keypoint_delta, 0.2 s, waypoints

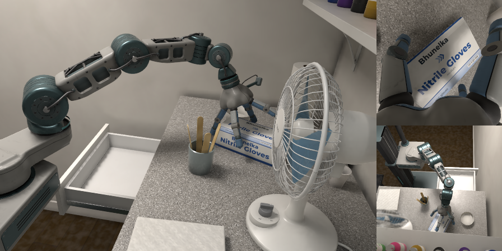R 229 487 862, 43 88 -20, -42 0 -91, 160, tips 0 -93 158, 124 0 138, 0 93 158, -124 0 138. Camera 844, 3 49 87, 100 -7 0

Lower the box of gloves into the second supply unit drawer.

R500500500493500485506500514t500512500i500500501m500488500r500500501
